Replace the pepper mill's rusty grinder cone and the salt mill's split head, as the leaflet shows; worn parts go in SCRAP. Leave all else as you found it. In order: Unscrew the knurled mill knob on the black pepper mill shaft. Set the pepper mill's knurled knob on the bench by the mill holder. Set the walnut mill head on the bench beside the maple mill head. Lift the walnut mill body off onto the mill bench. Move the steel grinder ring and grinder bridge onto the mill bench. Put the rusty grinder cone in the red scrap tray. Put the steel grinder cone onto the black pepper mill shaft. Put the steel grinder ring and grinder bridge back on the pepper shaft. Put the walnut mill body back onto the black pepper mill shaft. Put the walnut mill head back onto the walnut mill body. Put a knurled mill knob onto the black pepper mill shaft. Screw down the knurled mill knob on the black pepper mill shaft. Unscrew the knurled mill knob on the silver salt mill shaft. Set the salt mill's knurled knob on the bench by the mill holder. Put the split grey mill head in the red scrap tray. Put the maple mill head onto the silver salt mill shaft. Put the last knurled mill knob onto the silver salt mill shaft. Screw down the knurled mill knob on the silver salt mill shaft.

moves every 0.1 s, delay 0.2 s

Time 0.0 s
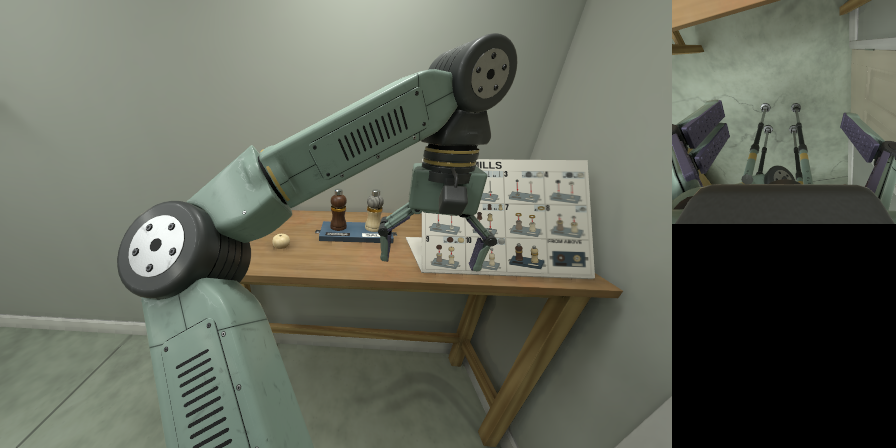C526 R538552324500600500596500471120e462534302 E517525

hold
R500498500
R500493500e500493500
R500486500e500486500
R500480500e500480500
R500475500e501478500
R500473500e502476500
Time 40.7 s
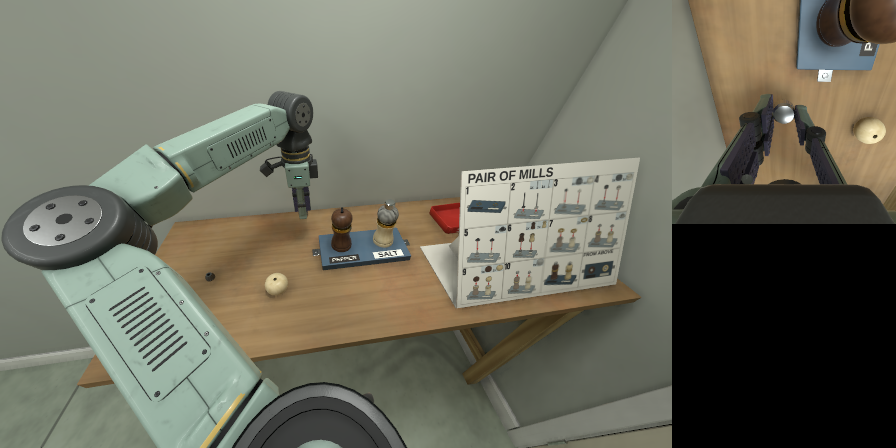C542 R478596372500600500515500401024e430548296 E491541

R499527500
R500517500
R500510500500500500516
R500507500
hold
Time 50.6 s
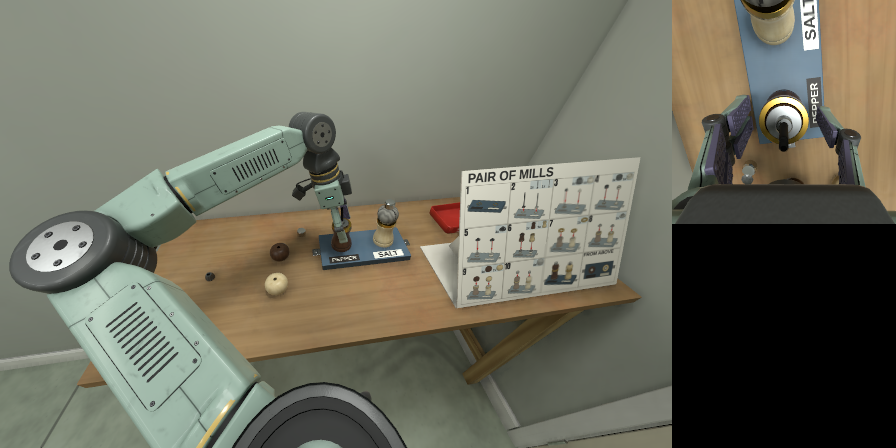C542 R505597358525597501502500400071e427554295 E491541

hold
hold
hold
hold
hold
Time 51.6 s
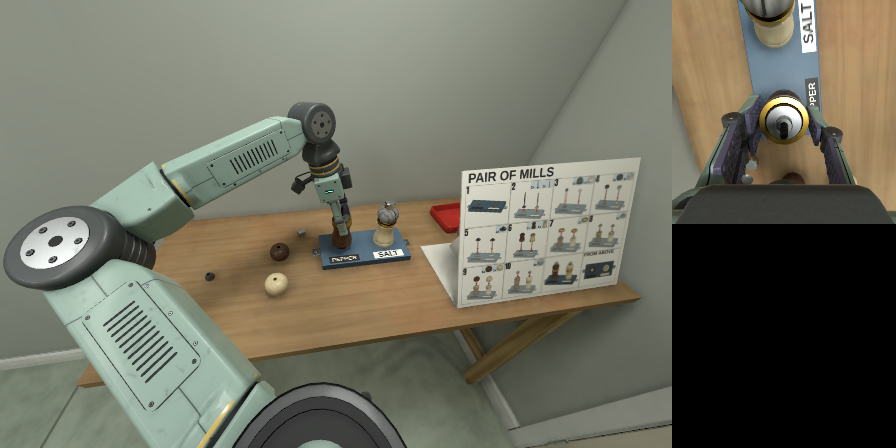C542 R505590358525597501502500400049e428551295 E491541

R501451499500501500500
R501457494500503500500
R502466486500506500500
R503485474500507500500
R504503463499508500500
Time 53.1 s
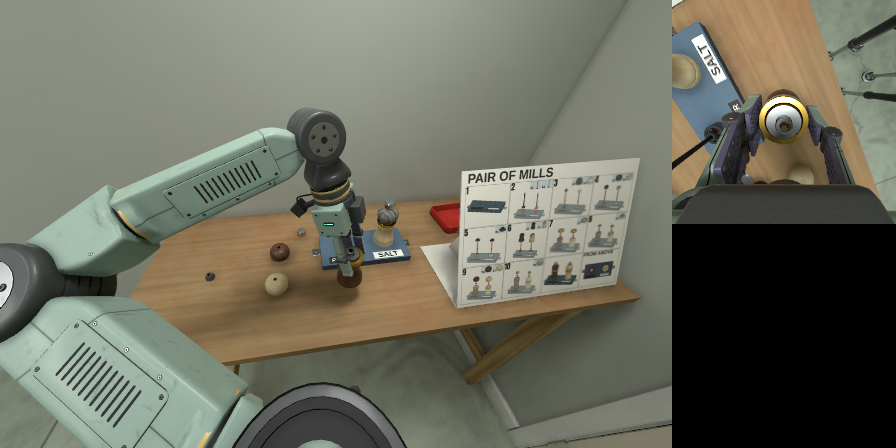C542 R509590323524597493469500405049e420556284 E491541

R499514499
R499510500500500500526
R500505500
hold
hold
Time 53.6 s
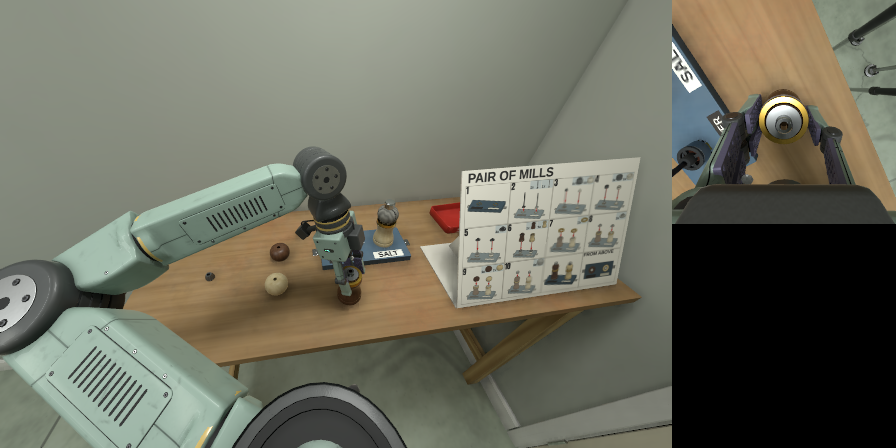C542 R509602322523597491465500407050e418562283 E491541

hold
hold
hold
hold
R500485500
R498470501
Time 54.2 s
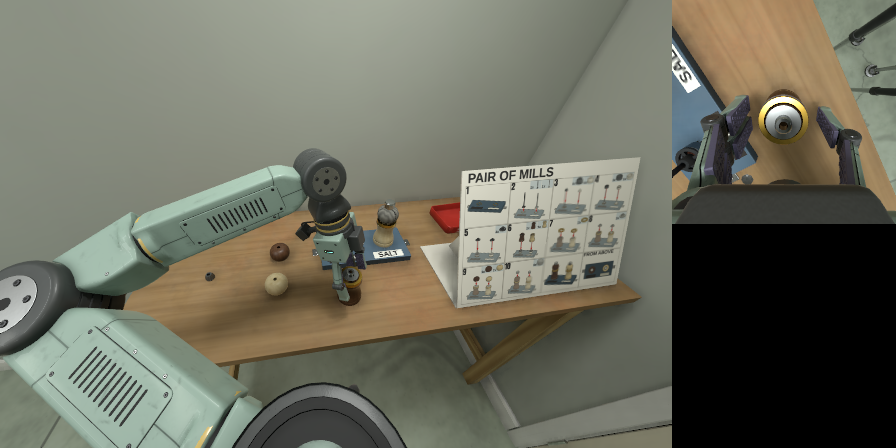C542 R509602322523597491465500406075e418563283 E491541

R491467503500497499500e501489495
R481473508499494498480e496497489
R469484519498491497500e492506485
R462495530499490496500
R468506539499489496500
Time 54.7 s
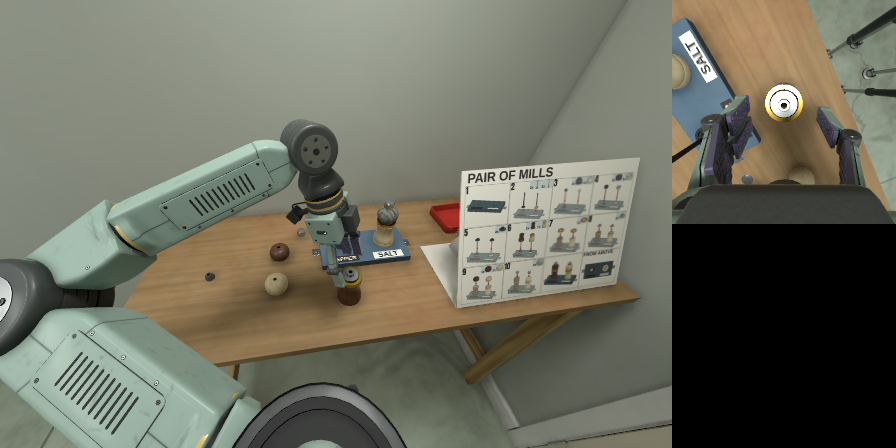C542 R505590323525597492469500405075e418559281 E491541

R479513546499489497500
R498519548500489497500
R512522548500488497500
R522523540500489497500e512511529
R527523530501491497500e511512525
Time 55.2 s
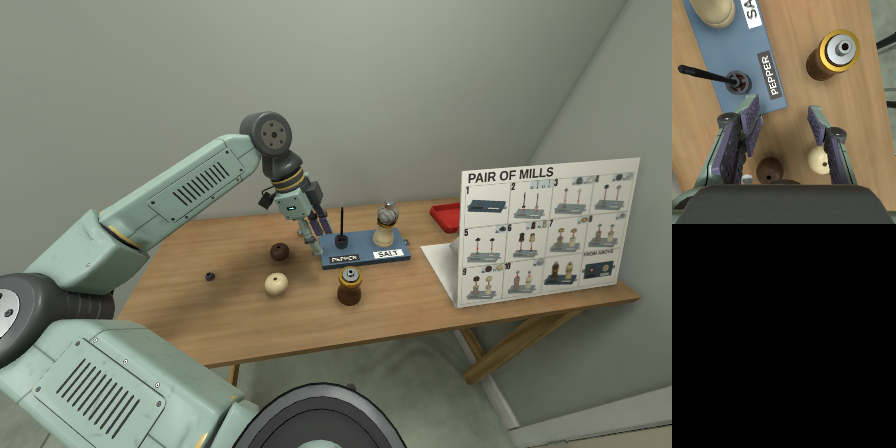C542 R492593344533594496488500401055e417564281 E491541

R524522517501494498500
R516518506
R511514501
R507510500
R504505500
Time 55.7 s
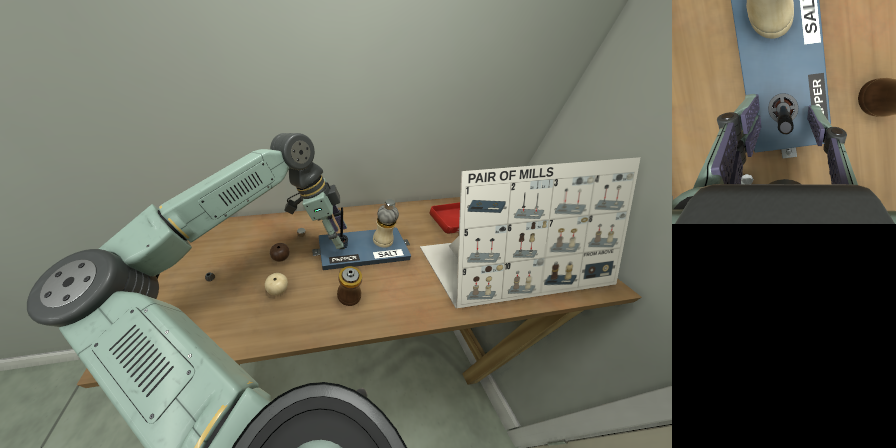C542 R503604358537593500501499400055e422569292 E491541

hold
hold
R500500500500500500471
hold
hold
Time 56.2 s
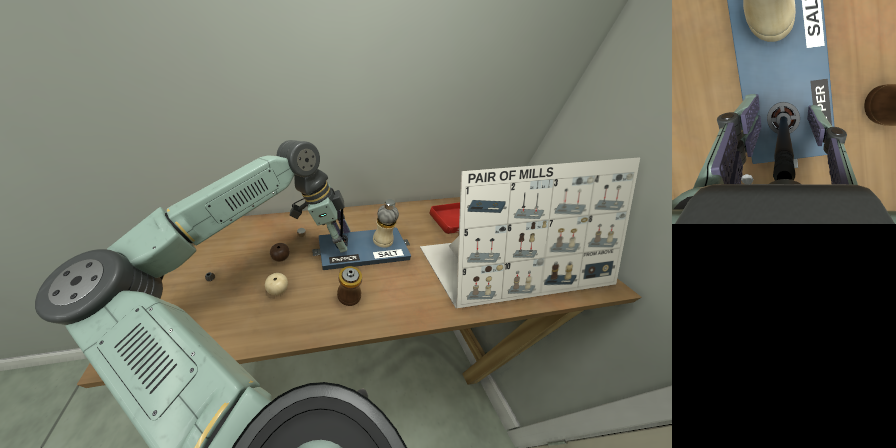C542 R505607358537593500501500400055e422570293 E491541

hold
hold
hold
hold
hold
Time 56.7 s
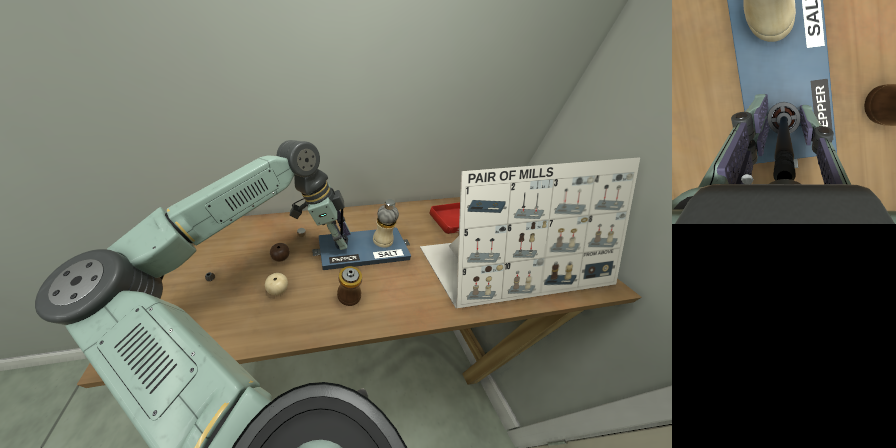C542 R505607358537593500501500400036e422570293 E491541

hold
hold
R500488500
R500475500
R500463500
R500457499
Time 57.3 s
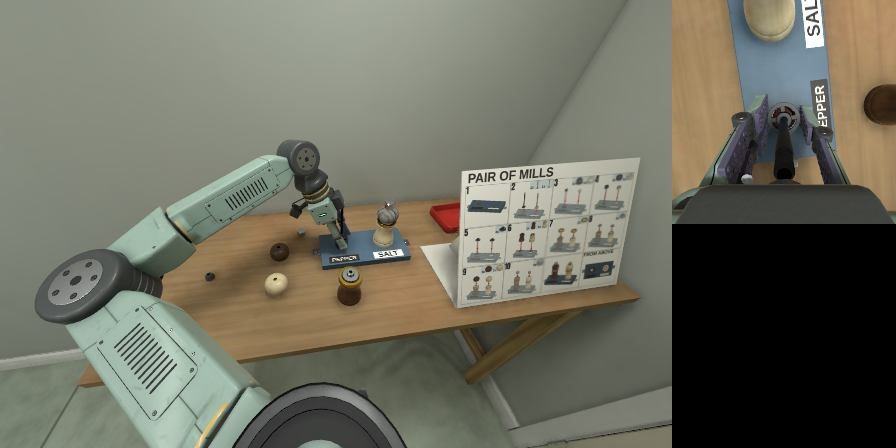C542 R505607358537593500501500400035e422569293 E491541

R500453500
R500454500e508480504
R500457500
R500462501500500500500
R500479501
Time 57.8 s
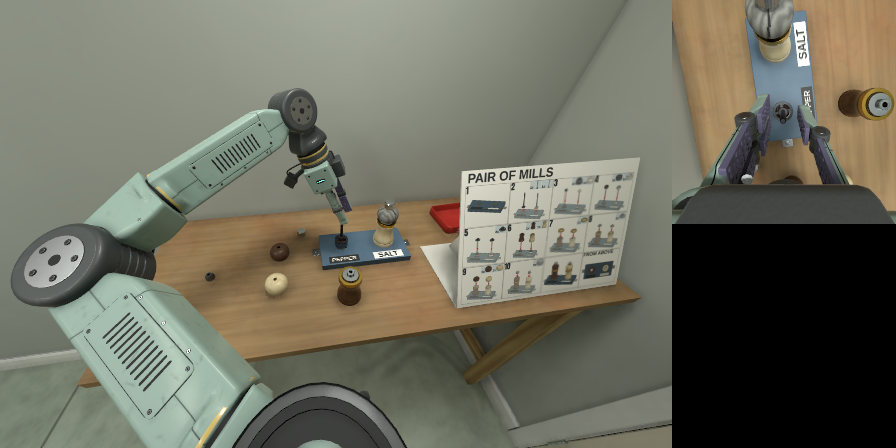C542 R505585357537593500501500400031e425557294 E491541

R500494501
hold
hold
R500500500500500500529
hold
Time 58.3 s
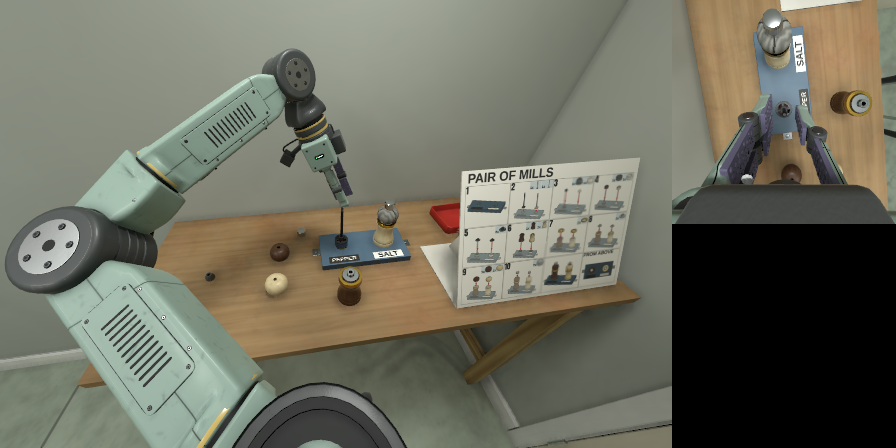C542 R505573358537593500501500400026e428552295 E491541

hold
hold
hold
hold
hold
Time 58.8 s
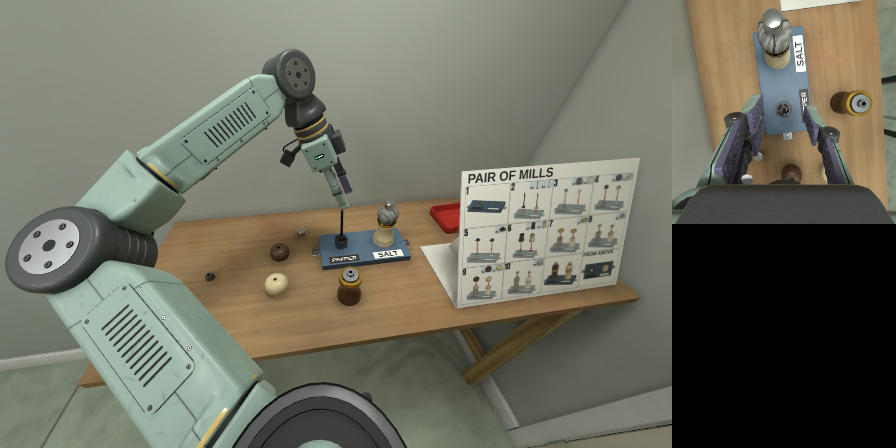C542 R505573358537593500501500400050e428552295 E491541

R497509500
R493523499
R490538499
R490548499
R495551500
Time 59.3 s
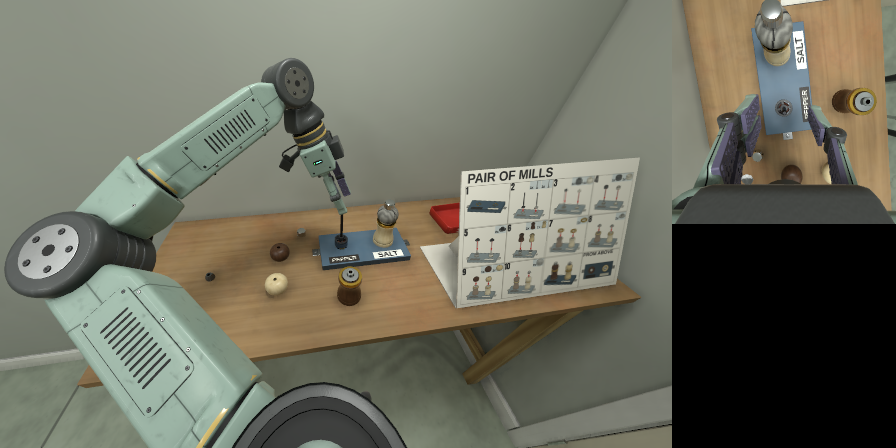C542 R503577358537593500501500400055e426554294 E491541

R500549500e492528497
R505537499
R509527499
R510516500
R507511500
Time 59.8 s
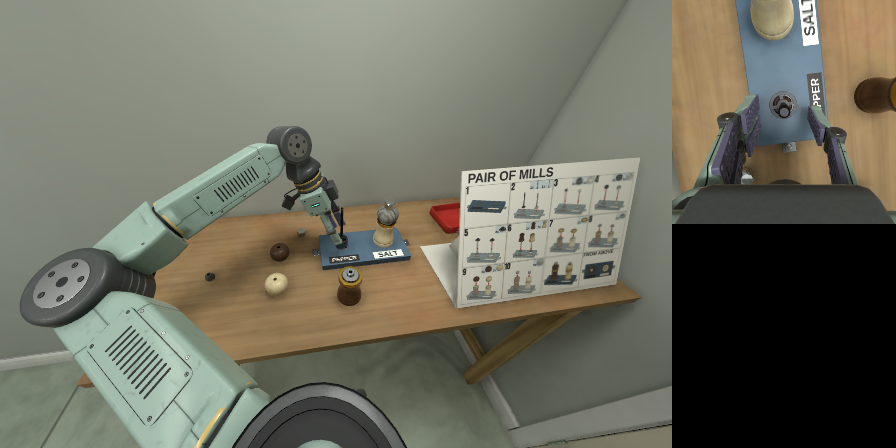C542 R502602357538593500501500400055e421568291 E491541

R504506501
hold
hold
R500500500500500500471
hold
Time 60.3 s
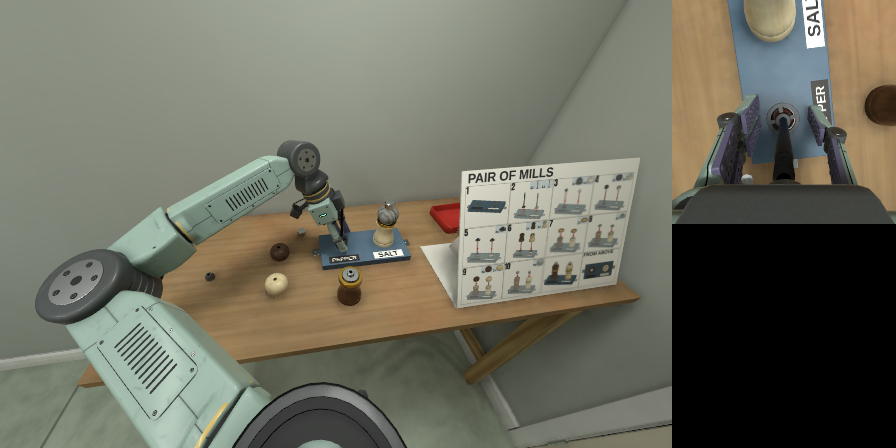C542 R505607358537593500501500400055e422569293 E491541

hold
hold
hold
hold
hold
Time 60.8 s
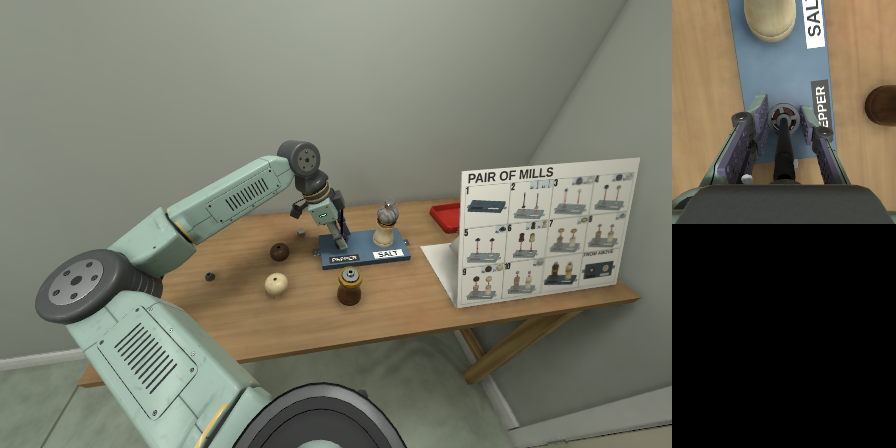C542 R505607358537593500501500400035e422570293 E491541

hold
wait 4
R499500500
hold
hold
R499488500
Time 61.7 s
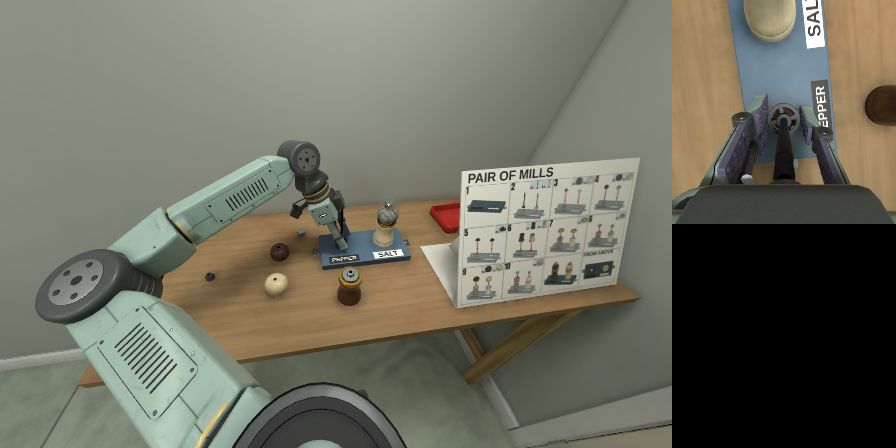C542 R505607358537593500501500400035e422570293 E491541

R499475500
R500462500
R500456500
R500453500e507478503
R500454500e508480504
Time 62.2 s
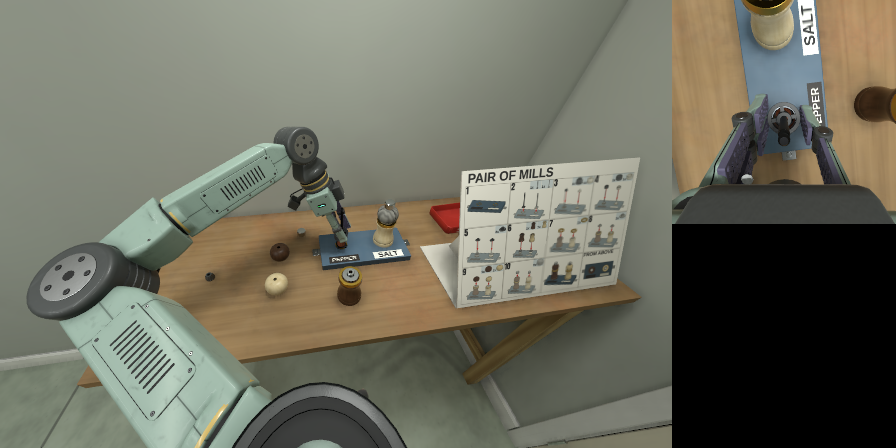C542 R505598358538593501502500400035e423565293 E491541

R500457500
R500462501
R497473508500497500500
R492488516500494499500
R487510525500492499500
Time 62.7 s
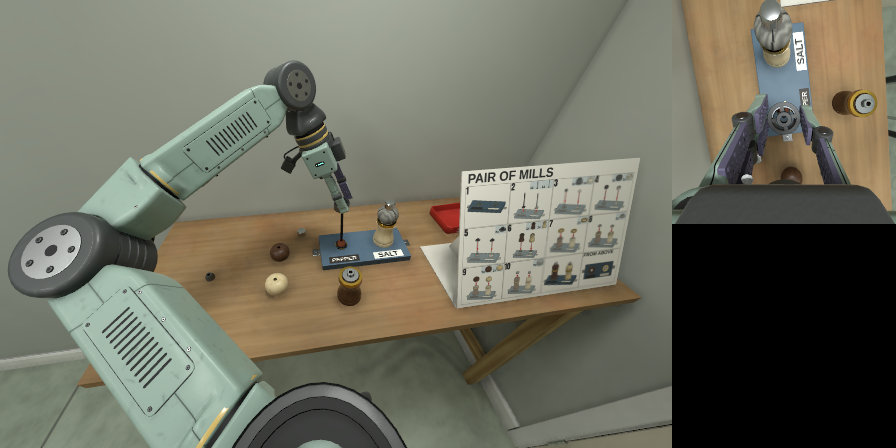C542 R505574358537593501501500400035e427553295 E491541

R483528532500489500500
R483539533500488500500
R484542531501488500500
R485545528501488501500e495521502
R486547526501488501500e496524504
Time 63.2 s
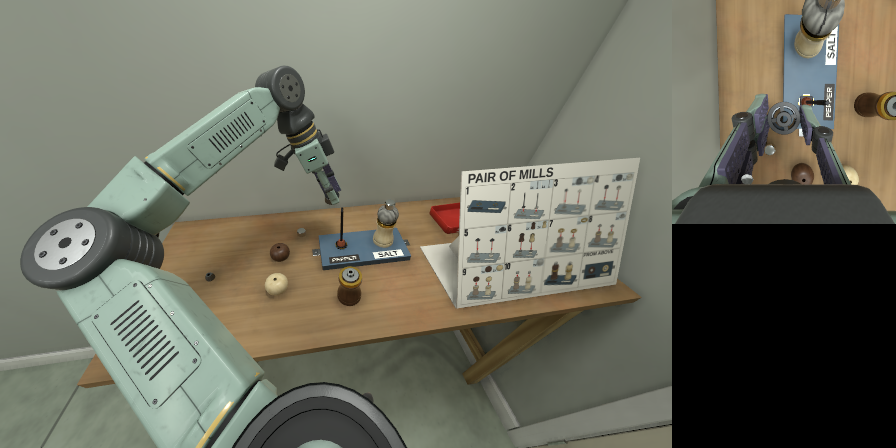C542 R498581371537593506517499402035e428555297 E491541

R489547522501488500500e496521502
R491543516501489500500e496517500
R494534509501492500500
R498525504500496500500
R500517501
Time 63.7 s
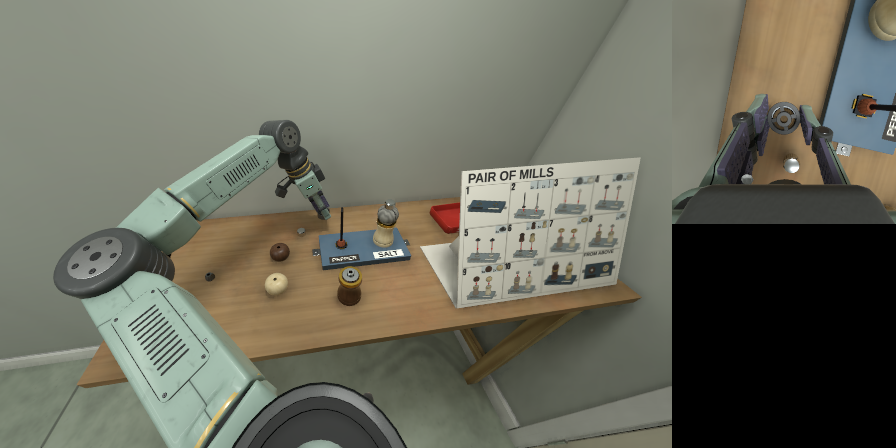C542 R492605384535593514538500407035e426566298 E491541

R500511500500499500520
hold
hold
hold
hold
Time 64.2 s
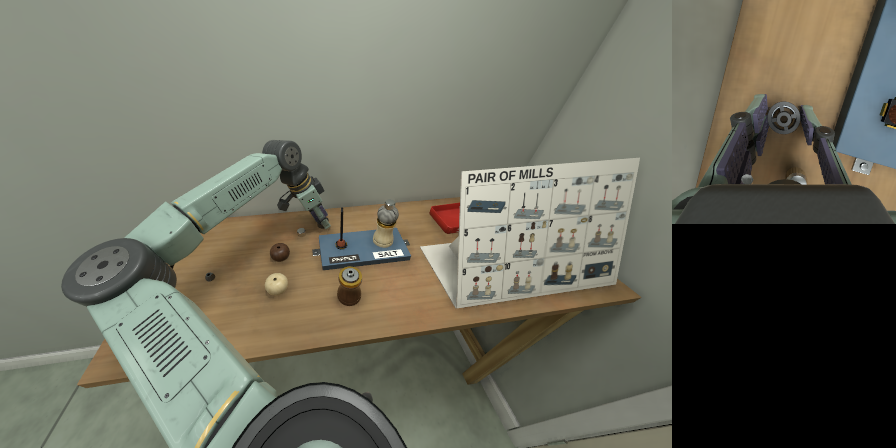C542 R491614385535593515541500409037e425569298 E491541

hold
hold
hold
R501488499500502500500
R501477498500505500500
R502474495500511501500
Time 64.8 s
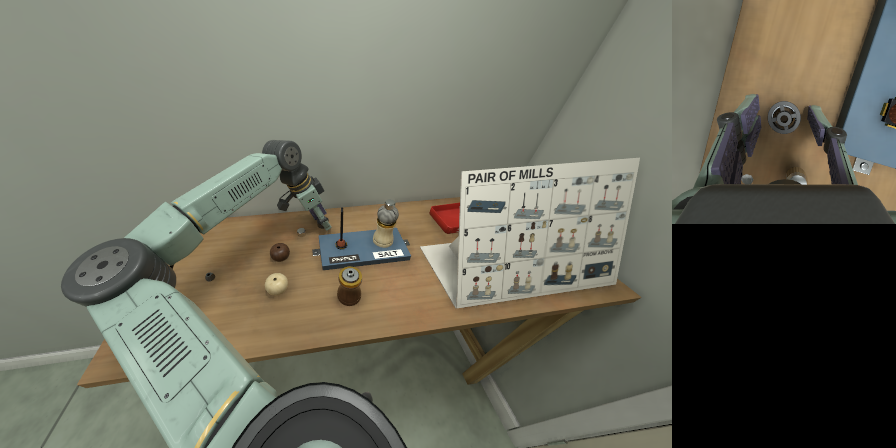C542 R491614385534593515542500409055e425569298 E491541

R503476491500516501482
R505481485500517500500
R507484481500518500500
R508489478500518500500
R509493476499518500500
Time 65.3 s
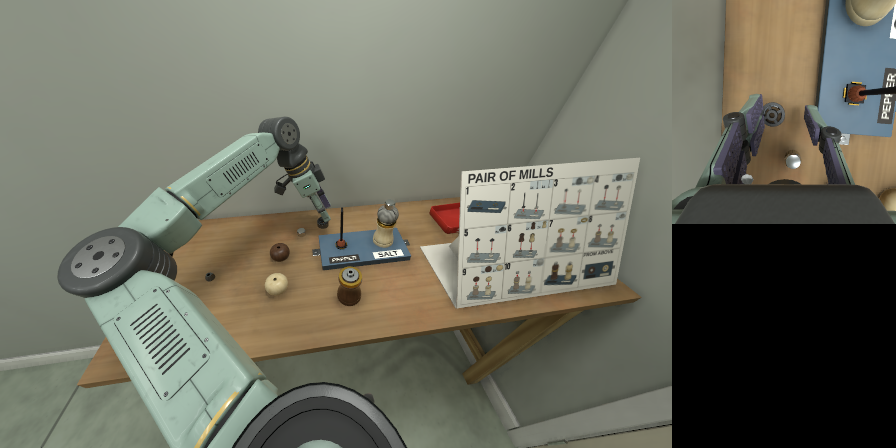C542 R493601380537593507518500402043e427565299 E491541

R509497476499518501500
R510499475500519501500
R511502476500518500500e499508501
R511506477499518500500e501510504
R512510479499518500500
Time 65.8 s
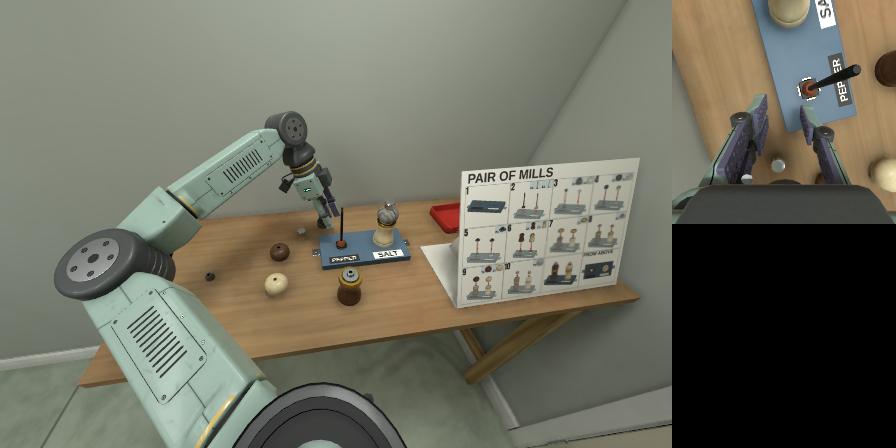C542 R498598367536593495484501401037e426565298 E491541

R513513483500516500500
R512515489500510501500
R510516494
R507513497
R505509498
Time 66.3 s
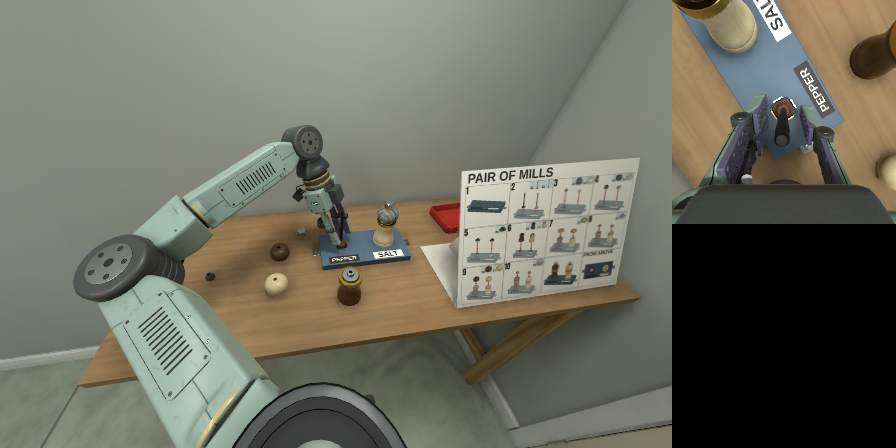C542 R504604358532594486460500408037e427569300 E491541

R503504499
hold
hold
R499500500500500500477
hold
R500500500
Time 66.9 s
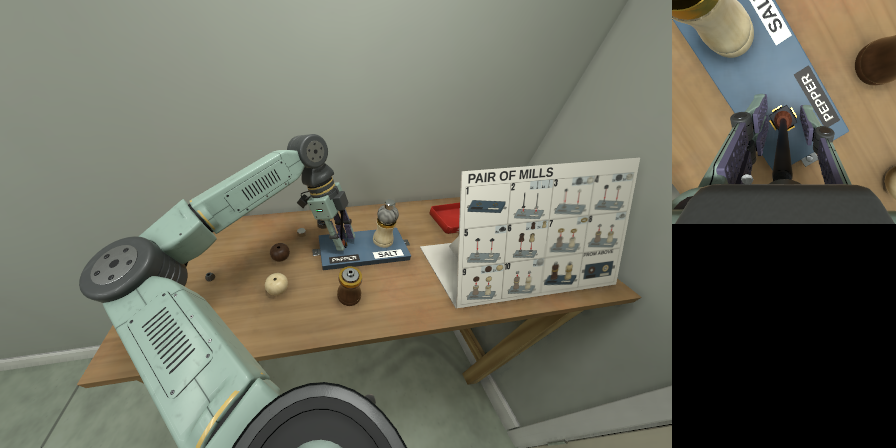C542 R506608357532594486460500408037e427571301 E491541

hold
hold
hold
hold
hold
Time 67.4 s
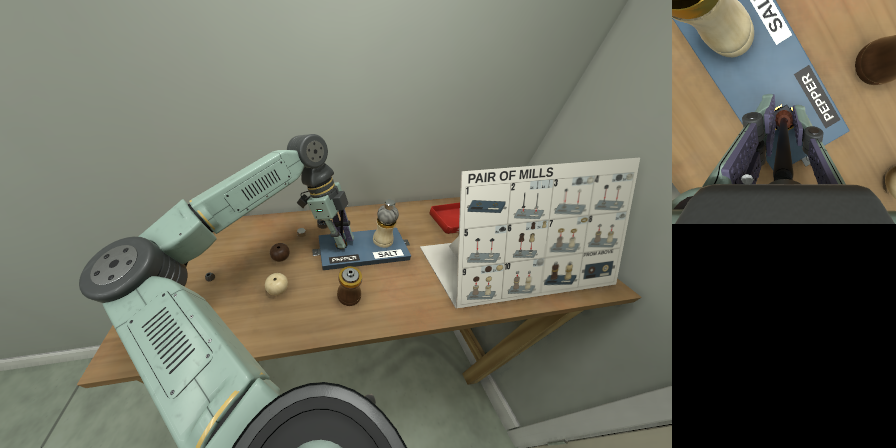C542 R506608357532594486460500408020e427571301 E491541

R500500500500500500492
hold
hold
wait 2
R500488500
R500475500
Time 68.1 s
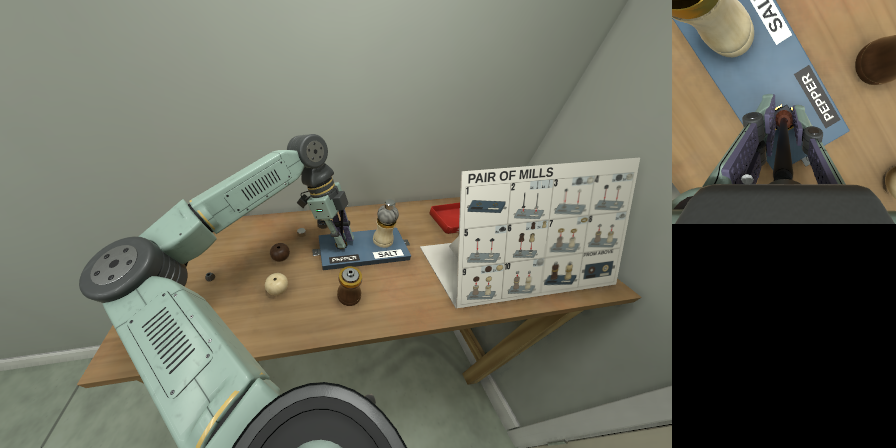C542 R506608357532594486460500408019e427571301 E491541

R500463500
R500458499
R500455500
R500453500e509479504
R500456499
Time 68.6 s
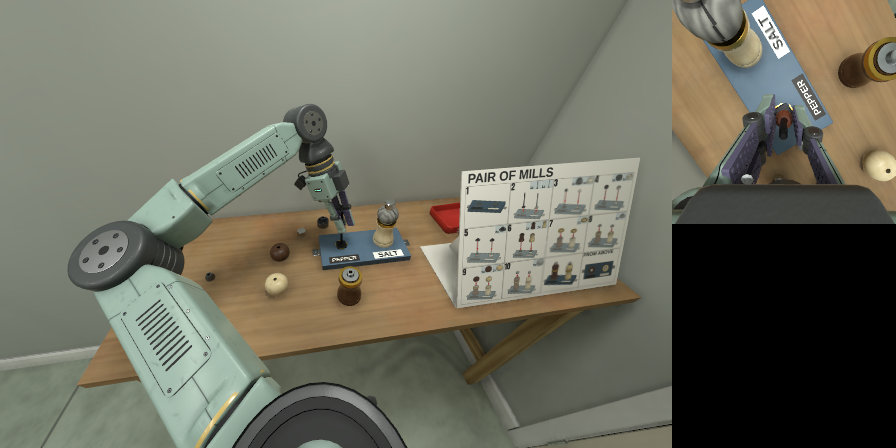C542 R506594357532594486460500408019e429564301 E491541

R501460500
R510463504499499500500
R522469508500498499500
R535479513500497500500
R545489516500497500500
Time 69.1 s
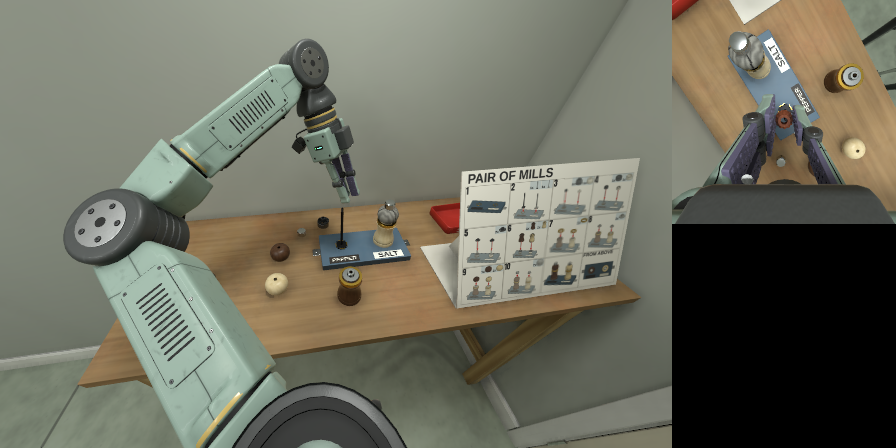C542 R509569358533593486461500408019e435552304 E491541

R549498518500497500500
R551504519501497500500
R550508518501497500500e535500523
R550511518501497499500
R549514519501496499500
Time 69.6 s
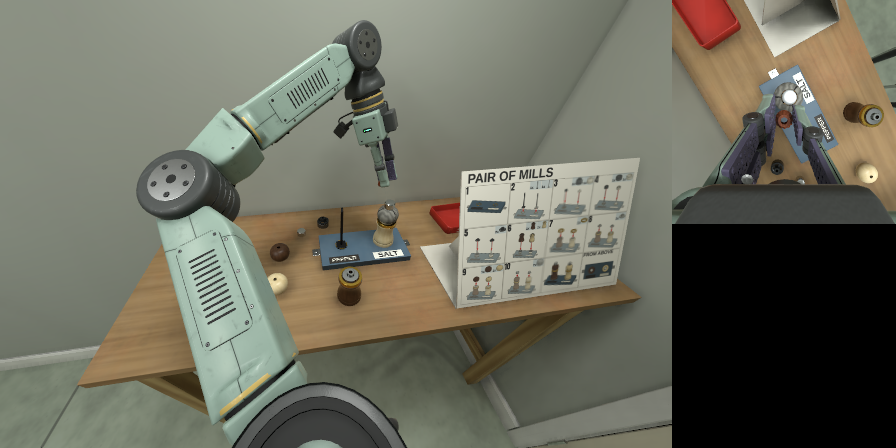C542 R533566367533594487465499406019e452544315 E491541

R548515518501496499500
R548517518501497500500
R548519518501497500500
R547522518501496499500
R545524517501496499500
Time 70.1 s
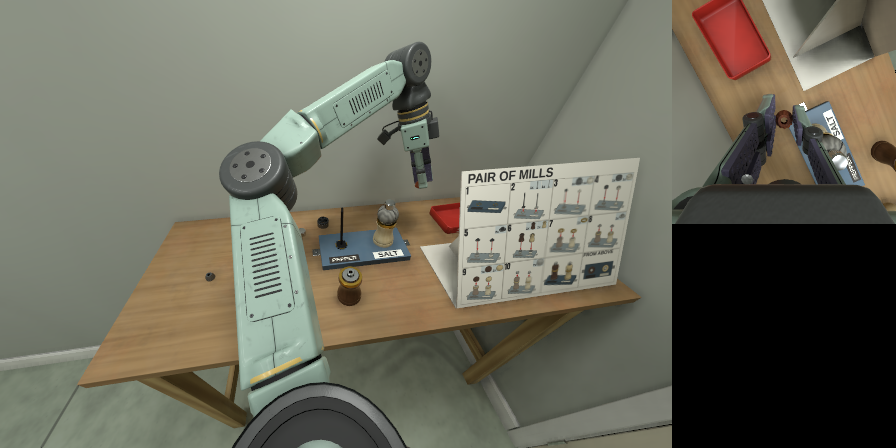C542 R556572375534593489470499405019e473546326 E491541

R544526517501497500500
R543529516501497500500
R539533514501496500500
R534536513
R523535510501498499500
